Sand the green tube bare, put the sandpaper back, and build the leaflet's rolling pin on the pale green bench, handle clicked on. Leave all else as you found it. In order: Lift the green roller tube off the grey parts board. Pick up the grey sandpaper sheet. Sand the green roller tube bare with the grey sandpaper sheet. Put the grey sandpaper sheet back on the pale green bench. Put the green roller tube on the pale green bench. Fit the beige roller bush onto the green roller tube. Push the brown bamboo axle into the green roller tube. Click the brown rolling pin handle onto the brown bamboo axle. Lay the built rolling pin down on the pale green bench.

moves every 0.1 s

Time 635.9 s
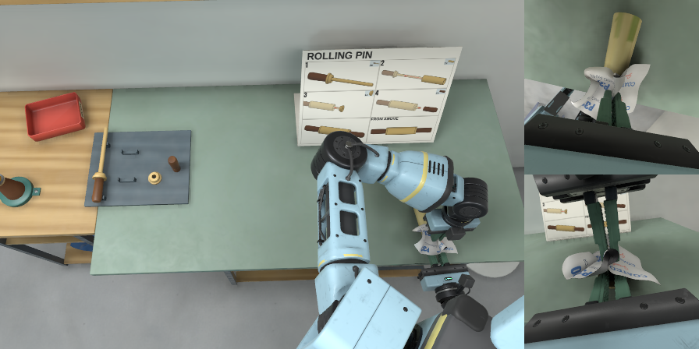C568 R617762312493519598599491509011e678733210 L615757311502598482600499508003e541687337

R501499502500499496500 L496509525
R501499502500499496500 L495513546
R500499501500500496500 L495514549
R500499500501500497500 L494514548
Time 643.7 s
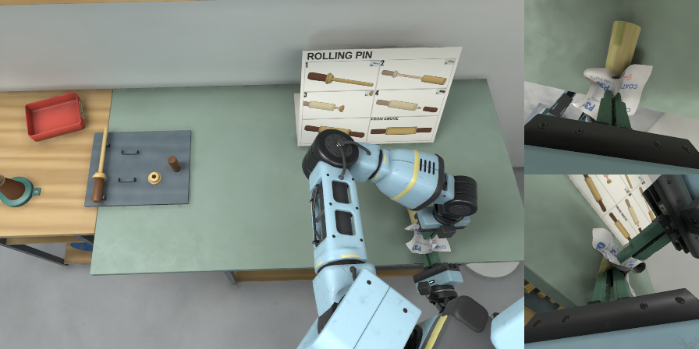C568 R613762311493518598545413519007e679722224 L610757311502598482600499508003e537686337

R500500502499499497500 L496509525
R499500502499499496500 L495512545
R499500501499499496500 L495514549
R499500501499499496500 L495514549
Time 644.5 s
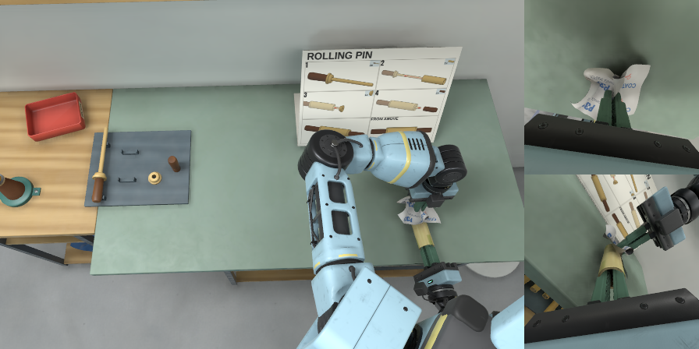C568 R612762311493518598535408520007e679720226 L608760330502598481600499508003e534686337

R500501501499499497500 L500496449
R500500502499499497500 L501496449
R500500502499499496500 L500497456
R500500502499500496500 L498503489
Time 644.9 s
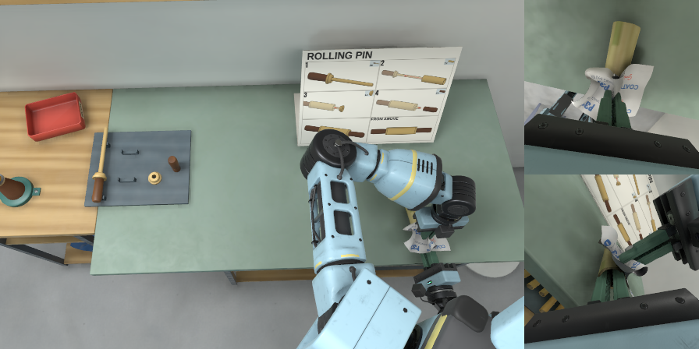C568 R612762311492518598529406520007e679720226 L609757311502598482600499508003e535686337

R500500502499500496500 L497509524
R500500502499499496500 L495513544
R500500501499499496500 L495514549
R500500500499500497500 L495514549
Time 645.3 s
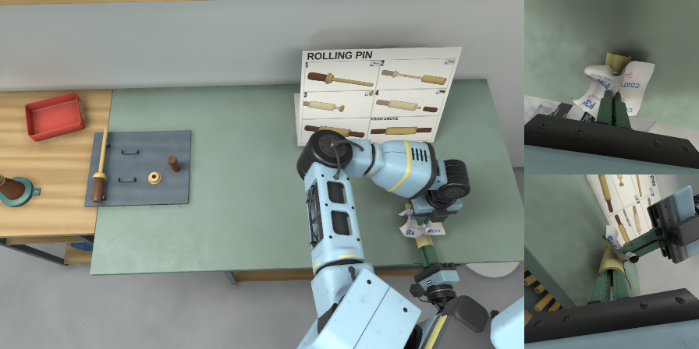C568 R612762311492518598524405520007e679719227 L608759325502598481600499507003e533686337

R500501500499500497500 L495513542e501500500
R500501500499499496500 L496507508
R500501500500499496500 L499501473
R500501500500500497500 L500497453
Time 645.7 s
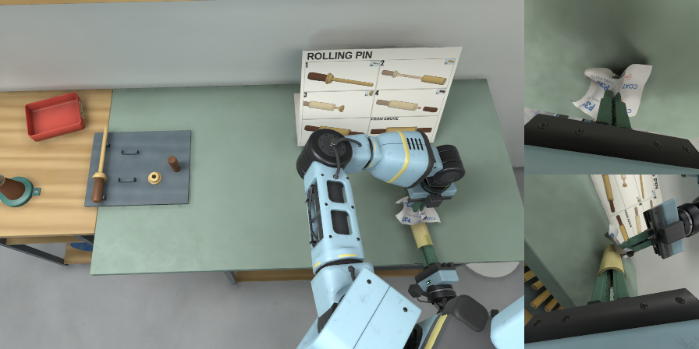C568 R611762311492518598519404520007e679718228 L607760330502598481600499508003e533685337

R500501501499500497500 L500497451
L500499469
R500501501499500499500
L499504496
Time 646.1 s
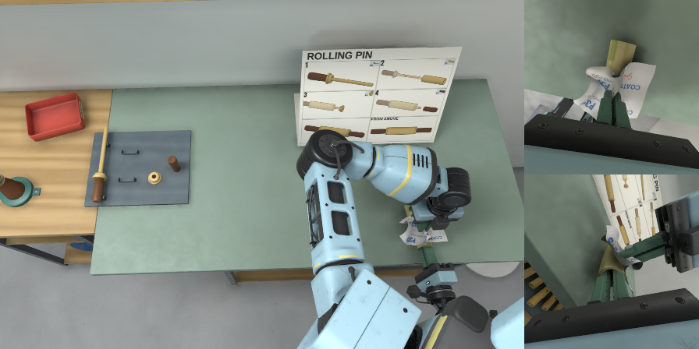C568 R611762311493518598516403519007e678718228 L608758318502598482600499508003e533686337

hold
hold
hold
R501500502498500502500 L501500478
R501500502498501503500 L502498464
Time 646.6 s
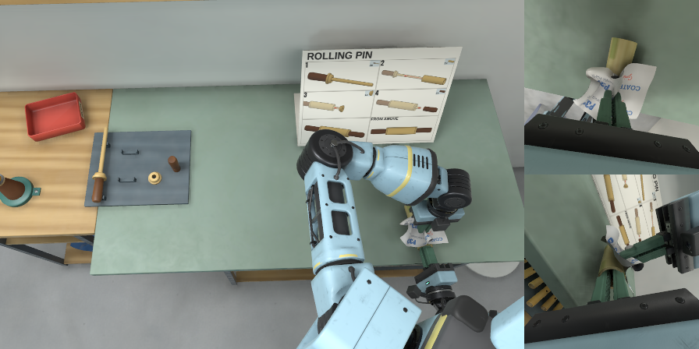C568 R611762311493518598516403519007e678719228 L608758317502598482600499508003e534686337

R501500502498501504500 L501502489
R501500502498501504500 L498509525e497498500
R501500502498501504500 L497513547
R500500501498501504500 L497514551
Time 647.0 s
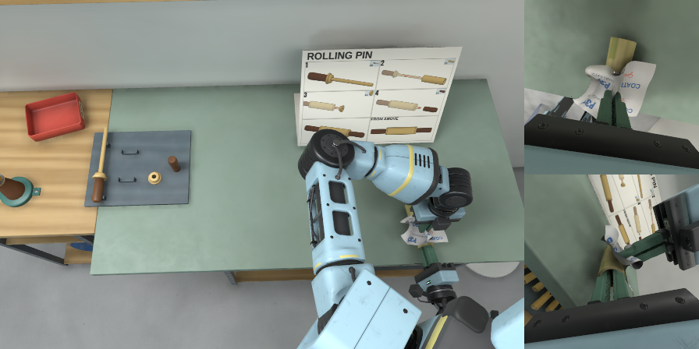C568 R612762311492518598522404519007e678719227 L608758320502598481600499507003e534685337

R501500500498501504500 L496515550
R501501500498501504500 L496513543
R501501500499501504500e501499501 L498507509
R501501500499501504500 L501501472
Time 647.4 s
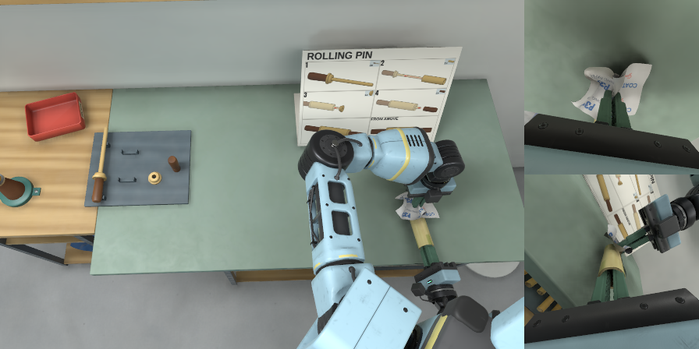C568 R612762312492519598528406520007e679719227 L608761335502598481600499508003e534686337

R501501500499501504500 L502497452
R501501500499501504500 L502496448e505500500
R501500501499501504500 L502496447e508500500
R501500502498501504500 L502496455
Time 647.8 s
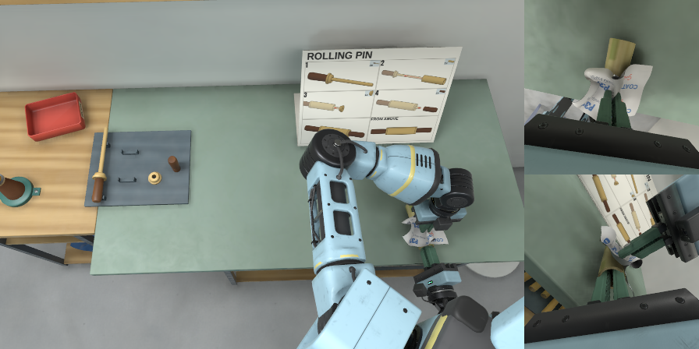C568 R612762311492518598534408519007e679720226 L609757315502598482600499508003e535685337

R501500502498501504500 L500502489
R501500502498501504500 L499509525
R500500502498501503500 L497513546
R500500501498501503500 L496514550
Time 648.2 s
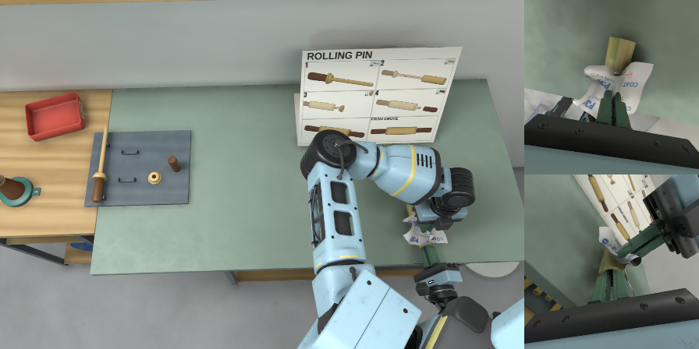C568 R613762311492518598540410520007e679721225 L610758320502598481600499507003e535686337

R501500501498501504500 L496514550
R501500501499501504500 L497513543
R501501501499501504500 L499507509e502500500
R501501500499501504500 L501501473e500498501
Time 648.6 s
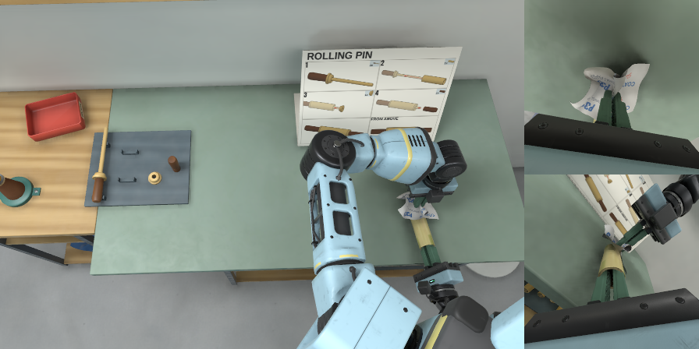C568 R613762312493519598545413520007e679721224 L609761335502598481600500508003e535686337

R501501501499501504500 L502497451
R501501501499501504500 L502496447
R501500501499501504500 L503496448
R501500501499501504500 L503497455
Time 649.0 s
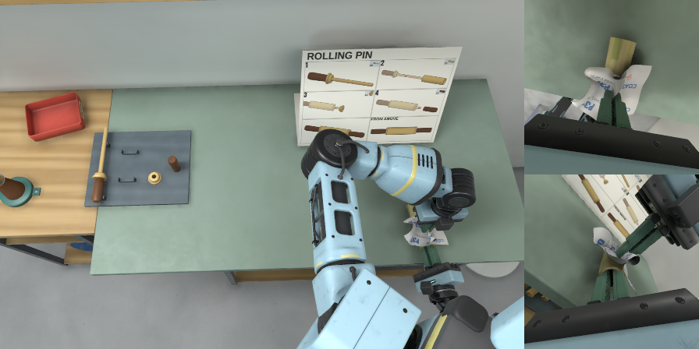C568 R613762311493518598551416519007e679722223 L610757315502598482600499508003e536686337

R501500501498501504500 L500502489
R501499502498501504500 L498509525
R501500502498501503500 L496513546
R500500501498501503500 L496514550
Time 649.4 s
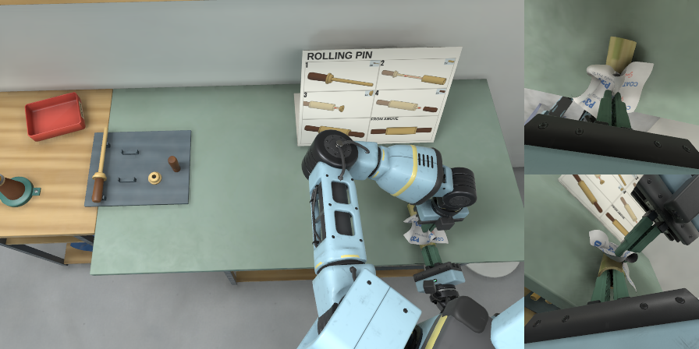C568 R614762312493518598556419519007e679723222 L610758320502598481600500507003e536686337

R500500500499501504500 L497514550e500500500
R501500500499500504500 L497514543e503500500
R501500500499500504500 L499508509
R500500500499500504500 L501501473
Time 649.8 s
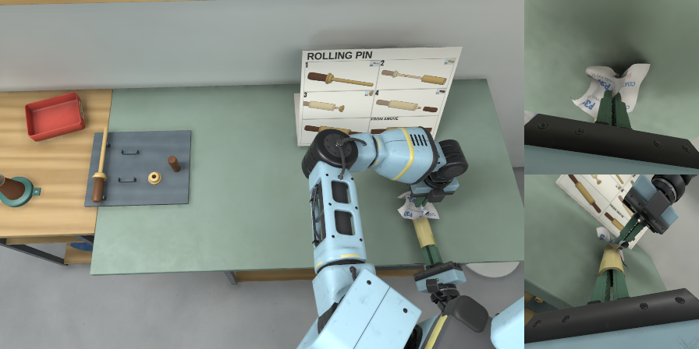C568 R614762312493519598561423520007e680723222 L609761335502598481600500508003e536685337

R500501500500501504500 L503497451
R500500500499501504500 L503496447
R501500501499500504500 L503495448
R501500502499500503500 L502496455
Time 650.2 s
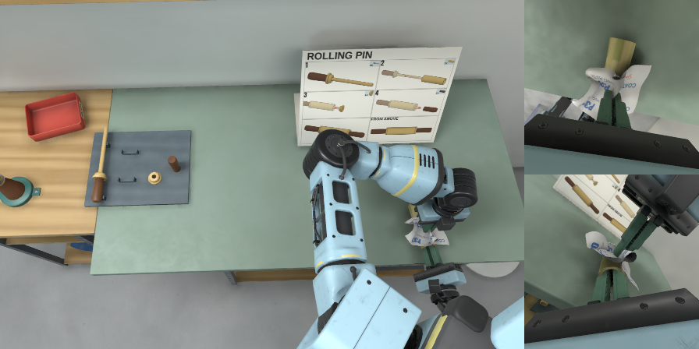C568 R614762311492519598566427519007e680724220 L611757315502598482600499508003e537686337

R501500502499501504500 L500502489
R501500502499501504500 L497509525
R501499502499501504500 L496513546e494498500
R501499501499501504500 L496514550
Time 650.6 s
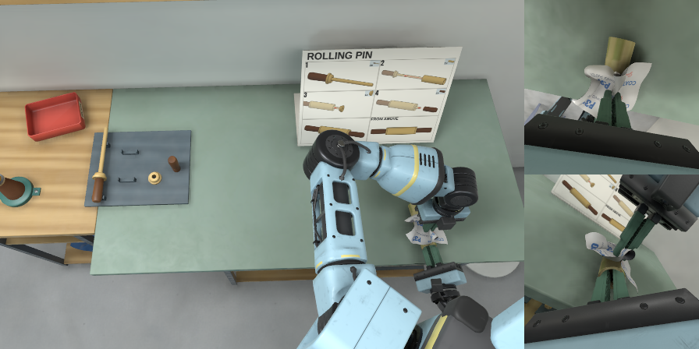C568 R614762312493518598570431518007e679725219 L611758320502598481600499507003e537686337

R501499501499501504500 L496514550
R501500501499501504500 L496513542
R501500500500501504500 L498507509
R501500500500501504500 L500501473
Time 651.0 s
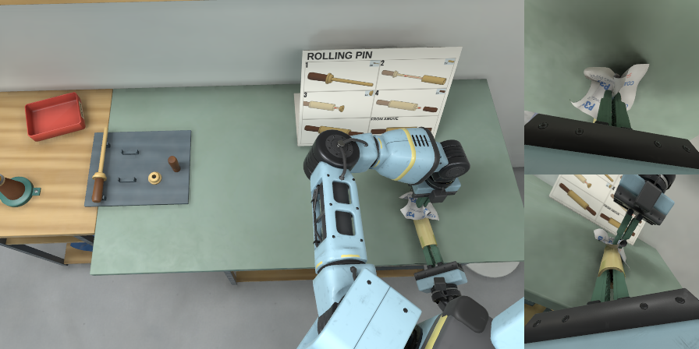C568 R614762312492519598574435519007e680725219 L610761336502598481600500508003e537686337

R501500500500501504500 L502497452
R501500501500501503500 L502496450e504499500
L501499468
R501500502499500501500 L500502487
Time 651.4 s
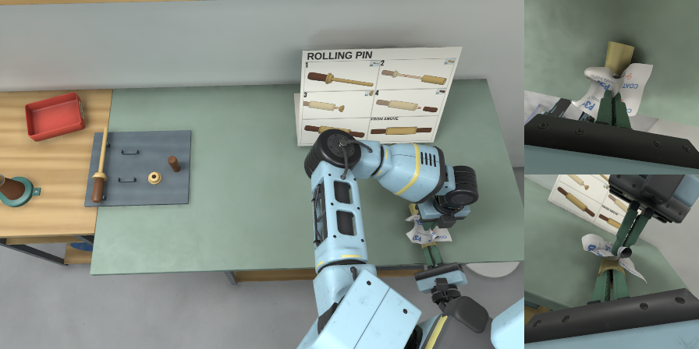C568 R615762311492519598577439518007e679726218 L612758318502598482600499508003e537685337

hold
hold
hold
hold
R501500502500501501500 L501501478
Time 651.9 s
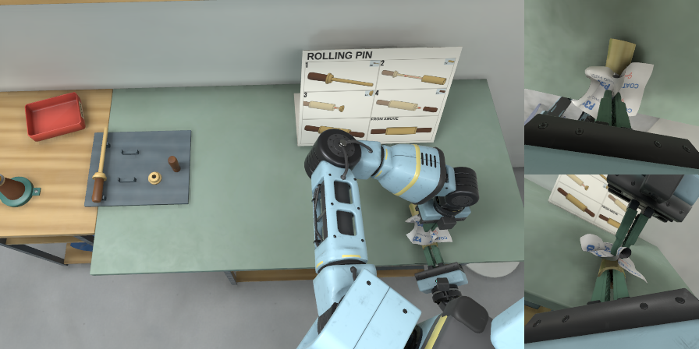C568 R615762311492519598578440518007e680726218 L612758318502598482600500508003e537685337

R501500502499501503500 L502498464
R501499502499501504500 L501502489
R501499502499501504500 L498509525
R501499502499501503500 L496513546
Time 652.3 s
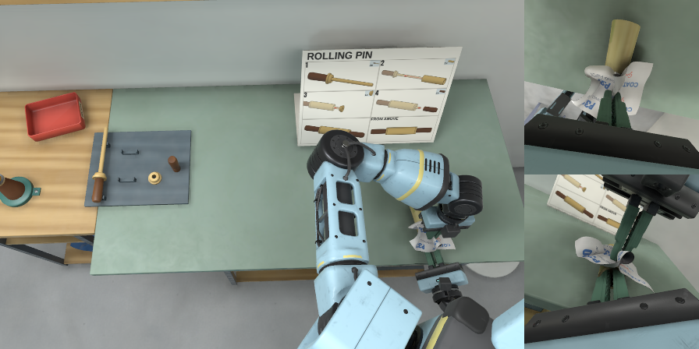C568 R615762312492519598581444517007e679727217 L613757315502598482600499507003e538686337

R501500501499501504500 L495514550
R501500500499501504500 L496514549
R501500500499501504500 L496513543
R501500500500501504500 L498507509e501500501
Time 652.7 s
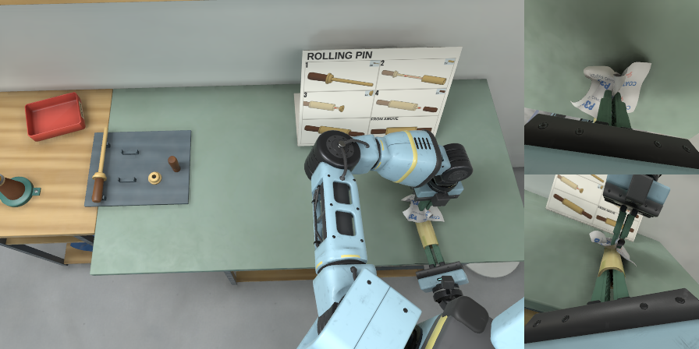C568 R615762312492519598584448517007e680727216 L612761333502598481600500507003e537686337

R501500500500501504500 L501501472e500498501
R501500500500502504500 L503497452e501500500
R501500501500502504500 L503496447e504501500
R501500501500501504500 L502496447
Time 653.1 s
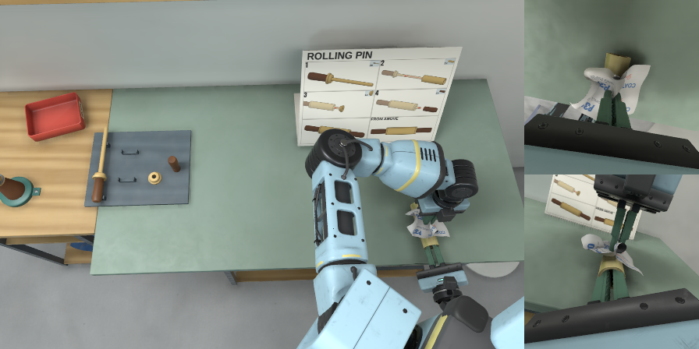C568 R616762311493519598588454515007e679728215 L613758320502598482600499508003e538685337

R501499502499501503500 L502496455
R501499502499501504500 L501502489
R501499502499501504500 L498509526
R501499502499501504500 L497513546
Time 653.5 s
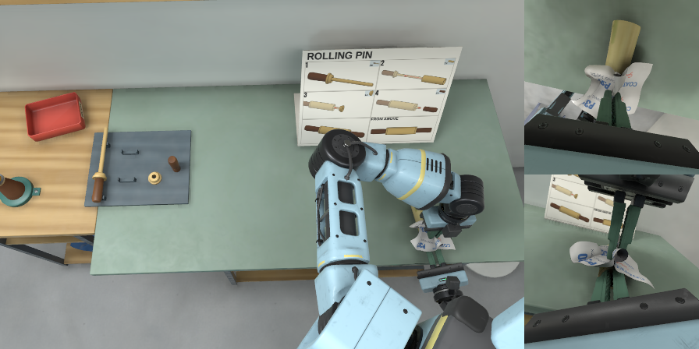C568 R616762312492518598590459515007e679729214 L614757313502598482600500507003e539686337

R501499501499501504500 L496514549
R501499500499501504500 L496515550
R501500500499501504500 L496514543
R501500500500501504500 L498508508e501500500
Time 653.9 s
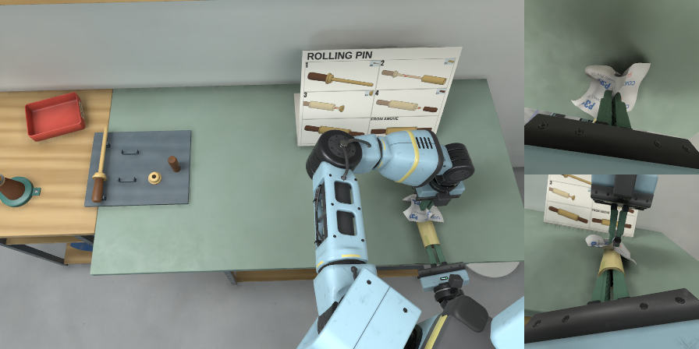C568 R616762312492520598593465514007e679729214 L612761335502598481600500507003e538686337

R501501500500501504500 L501502472
R501500500500501504500 L503498452
R501500500500501504500 L503496447
R501500501500501504500 L502496447
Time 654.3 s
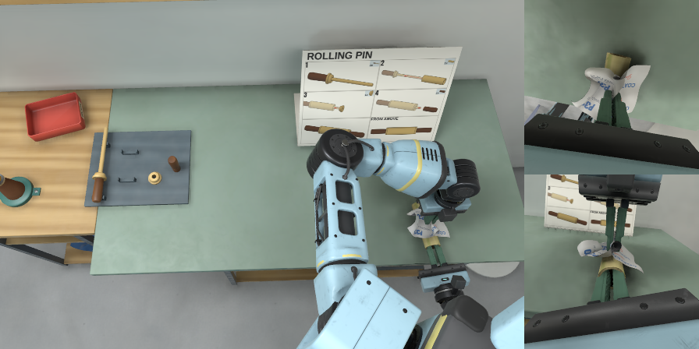C568 R617762311492519598595471513007e679730212 L614758320502598482600499508003e539685337

R501499502499501504500 L502497455
R501499502499501504500 L500503489
R501499502499501504500 L499509525
R500499502499501504500 L497513546e494499500
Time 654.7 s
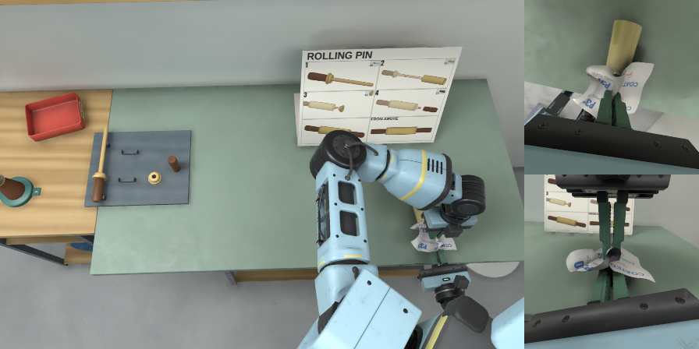C568 R617762312492518598596477512007e679731211 L614757315502598482600500507003e540686337

R500499501499501504500 L496514550e497499500
R500499501499501504500 L496515550
R500500500499501503500 L497514543
R500500500500500503500 L499508510
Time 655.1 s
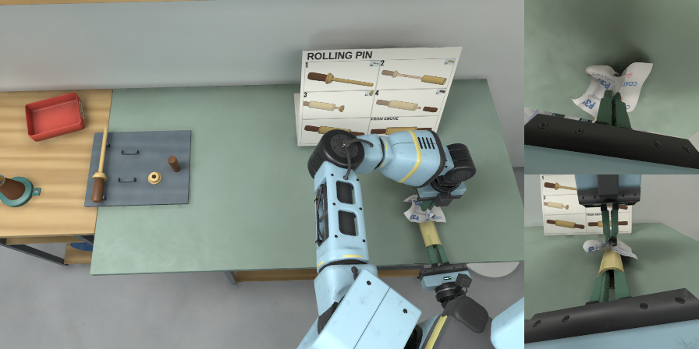C568 R617762312493519598598482511010e678731211 L613761335502598481600500507003e539686337

R501500500500500504500 L501501473
R501500500500501504500 L503497451
R500500500500501504500 L503496447
R501500502500501504500 L502496447e508500500
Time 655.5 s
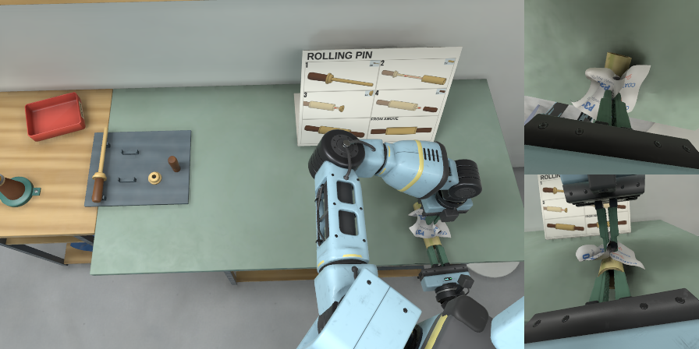C568 R617762311493519598599488509010e678732210 L615758320502598482600499508003e540686337

R501500502499500504500 L501497455
R502499502499500504500 L500502489
R503499502499501504500 L497509525
R502499502499501504500 L495513546
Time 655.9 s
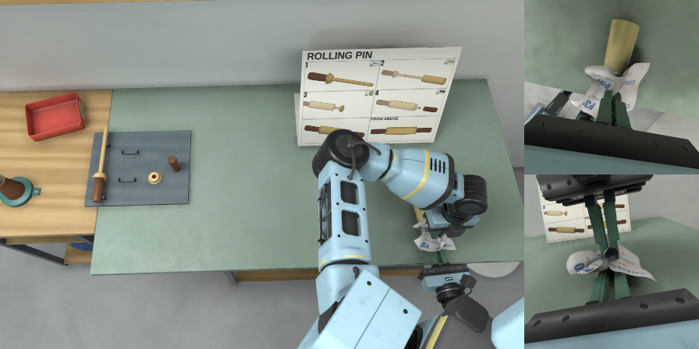C568 R618762312492519598599494509011e678733209 L616757315502598482600499507004e541685337

R502500501499501504500 L495514550
R502500501500501504500 L495515550
R502500500500501504500 L496513543
R502499501500502504500 L498507509e502500500
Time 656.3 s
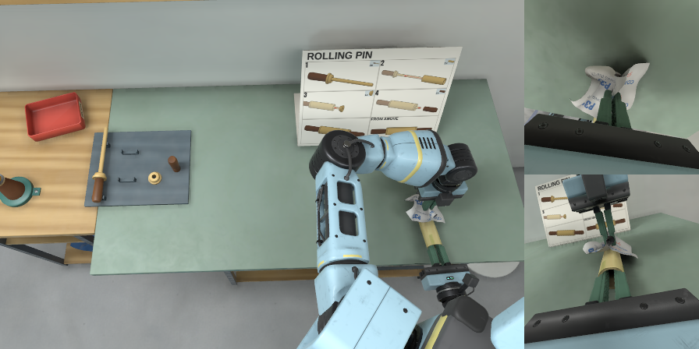C568 R618762312492519598600500508011e678733208 L614761335502598481600500507003e540686337

R502500500500502504500 L501501472e500498500
R502500500500501504500 L502497451e501499500
R502500501500501503500 L502497451
R501500501500501502500 L501500468
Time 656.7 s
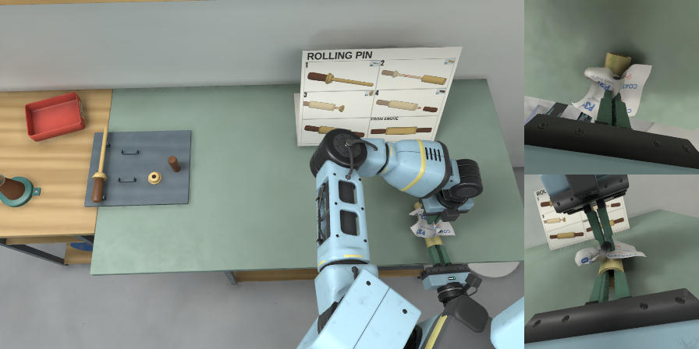C568 R618762312492519598600506507011e678734207 L615758321502598482600499508003e541685337

L500503487
hold
hold
hold
hold
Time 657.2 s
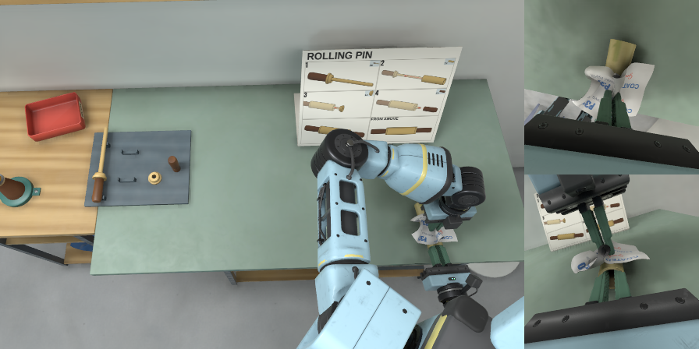C568 R619762312492519598600507507011e678734207 L615758318502598482600500508003e541685337

R501499502499501501500 L501500477
R501499502499502503500 L502498464
R501499502499502504500 L501502488
R501499502499501504500 L498509525
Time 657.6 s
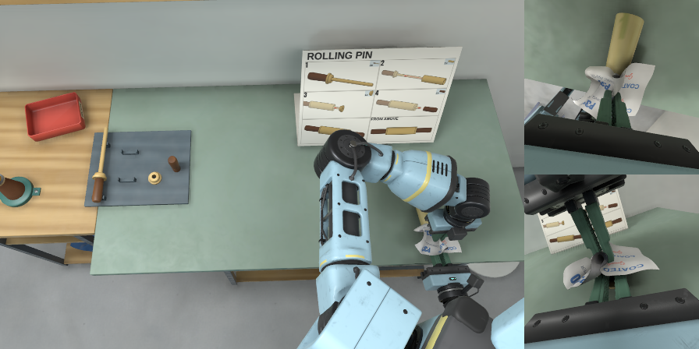C568 R619762312493519598599511505011e677734206 L616757313502598482600499507003e543686337

R500499502499501504500e501498502 L497513546
R500500501500501504500 L496515550
R500500501500501504500 L496515550
R500499500499501504500 L496514543
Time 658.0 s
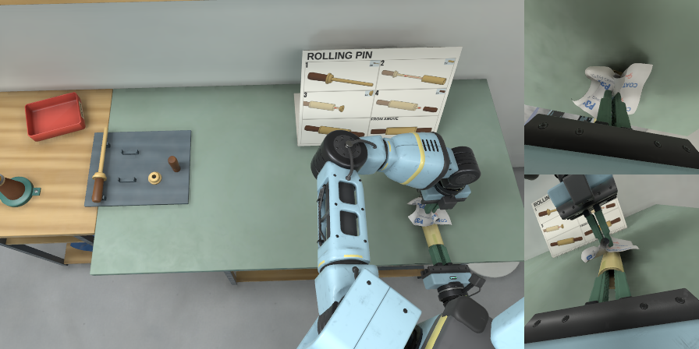C568 R619762312493519598599516504011e677734206 L615760331502598481600500507003e541686337

R500499500499500504500 L498508509
R501500500500500504500 L500501472e500498501
R501501500501501504500 L502498451
R500500500500501503500 L503497448
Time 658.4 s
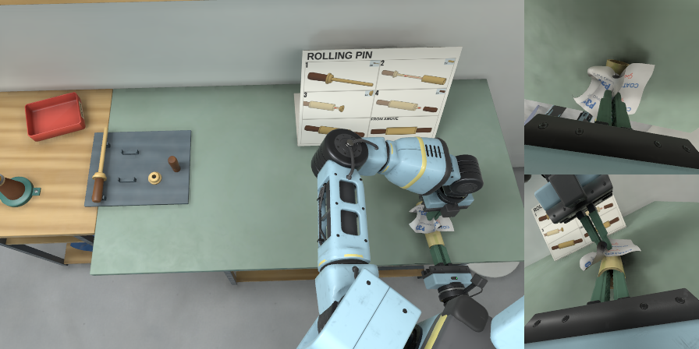C568 R619762312493519598597523503007e677735205 L616759323502598482600499508003e541685337

R500500501499500504500 L503496447
R501500502499500504500 L502497455
R501500502499500504500 L500503488
R501499502499501503500 L497509525
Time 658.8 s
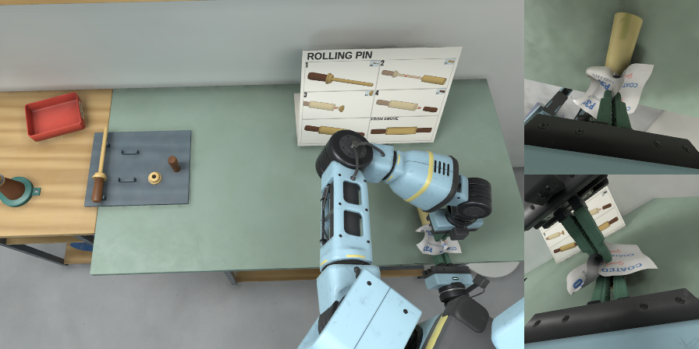C568 R620762312492519598596528502007e676736204 L617757313502598482600499507004e543686337

R501499502499501503500 L496513546
R501499501499501504500 L495514550e497500500
R501500500499501504500 L496515550
R501500500500501504500 L496514543
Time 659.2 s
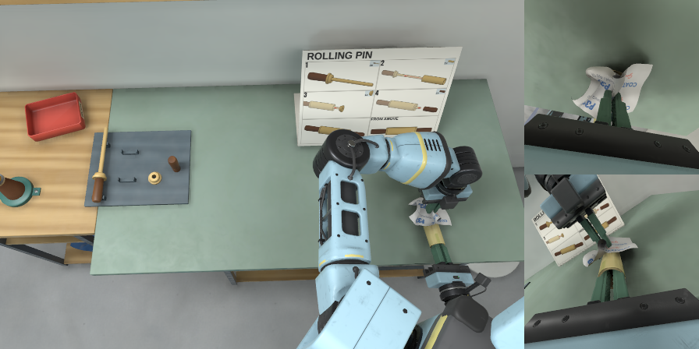C568 R620762312492520598594533501007e676736204 L616760333502598481600500507004e542686337

R501500500500501504500 L498508509
R501500500500501503500 L500501473
R501500500500501503500 L501497452
R501500501500501504500 L502496447
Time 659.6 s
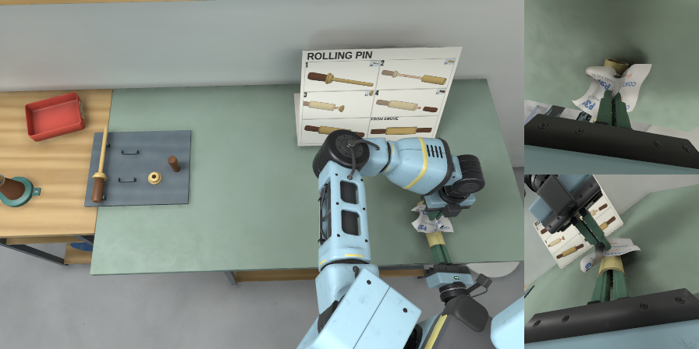C568 R620762312492519598592539500007e676737203 L617759323502598482600499508004e542686337

R502500501500501504500 L502496447e508499500
R502500502500501504500 L501497455
R502499502499501504500 L499502489
R502499502499501503500 L496509525
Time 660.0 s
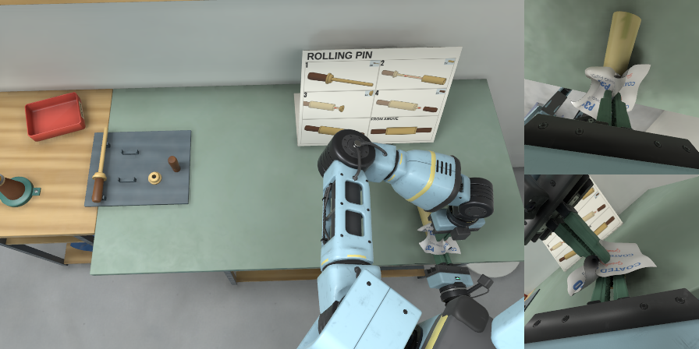C568 R620762312492519598590544499007e675738202 L618757313502598482600499507004e544685337

R502499502499501503500 L495513546
R502499501499502504500 L495514550
R502499501500502504500 L495514549
R503500500500501504500 L495513542
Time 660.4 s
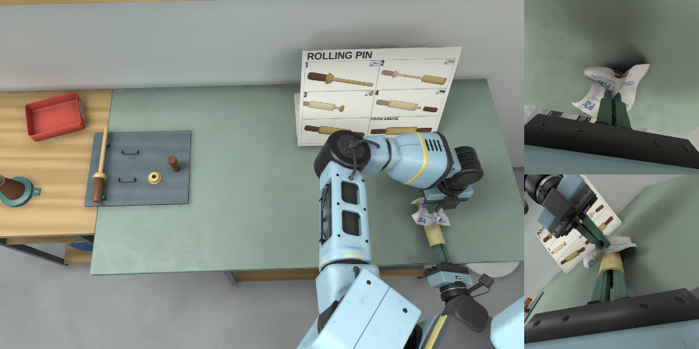C568 R620762312492519598587549498007e675738202 L617760333502598481600499507003e543686337

R503499501500501504500 L497507509
R502500500500502503500 L500501473e500498500
R502500500500502503500 L502497452e502497500
R502500501500502504500 L503496448
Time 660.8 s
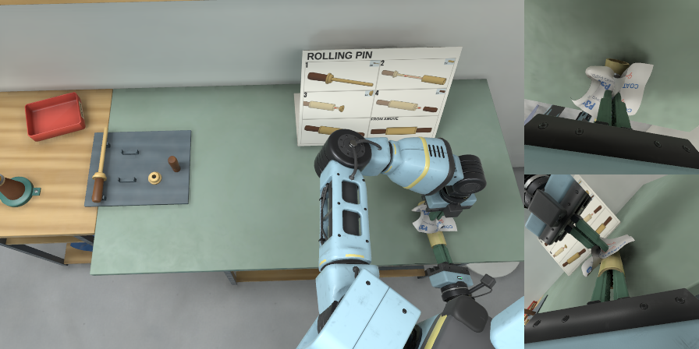C568 R621762312492519598584554496007e675738201 L618759323502598482600499508003e543685337

R502500501500502504500 L503496448
R501500502500502503500 L502497455
R502499502499501503500 L500502489
R502499502499501504500 L498509525
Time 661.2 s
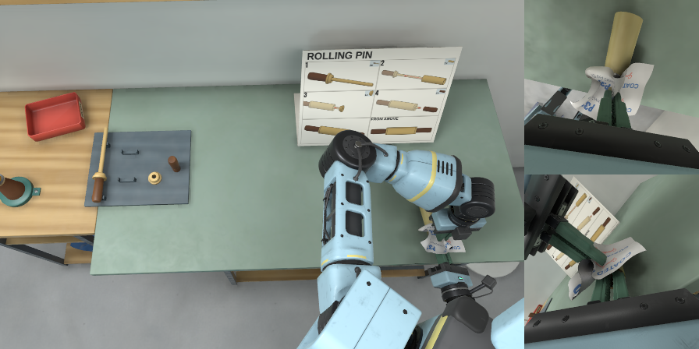C568 R621762312492519598581558495007e674739200 L619757313502598482600499507003e545686337

R501499502499501504500 L496513546
R500499500499501504500 L495514550
R501499500500501503500 L495515550e500501500
R501500500500501503500 L496514543
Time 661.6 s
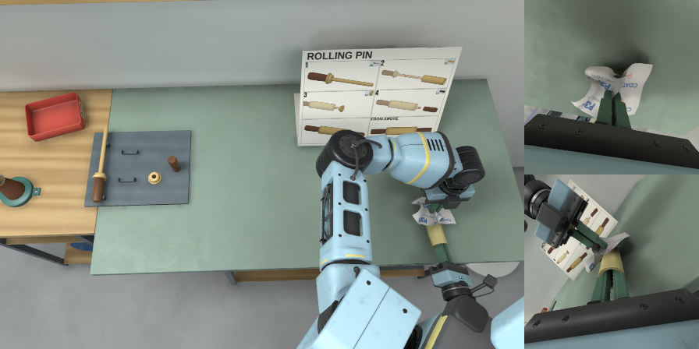C568 R622762312492519598578563494007e673739199 L618761334502598481600499507003e544686337

R501499500500501504500 L498507509
R501500500500501504500 L500501472
R501500500500501504500 L502497452
R501500500500501504500 L502497451
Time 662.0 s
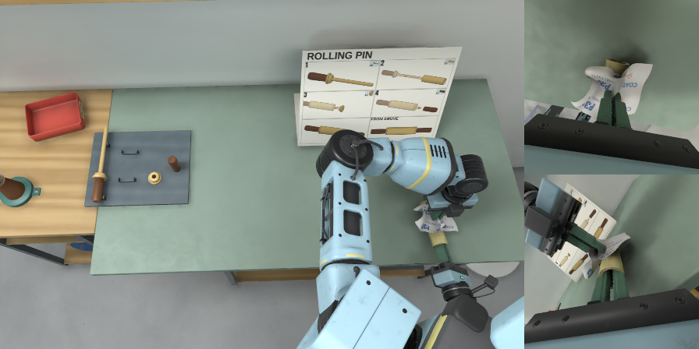C568 R622762312492519598574567493007e673740198 L619759326502598482600499508003e544686337

L501499468
L499502487
R500499502 L499504496
hold
hold
